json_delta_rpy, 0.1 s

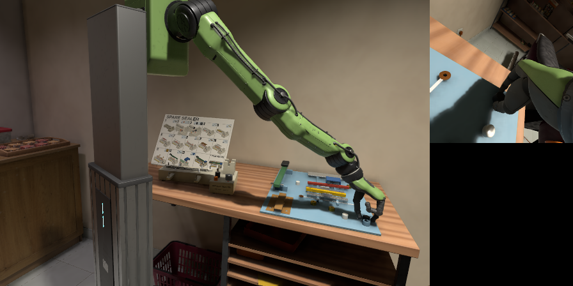R 460 -594 847, 0 0 -100, 41 -91 0, 12, tips 15 28 125, 15 66 126, 6 43 74, -10 41 66. Base. Camera -460 -841 1235, 67 72 -20, 74 -67 4

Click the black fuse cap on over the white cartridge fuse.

{"arm": {"grip": 0.04, "thumb": {"thumb_x": 0.0, "thumb_y": 1.5, "thumb_z": 0.0}, "index": {"index_x": 0.6, "index_y": -2.6, "index_z": 0.0}}}
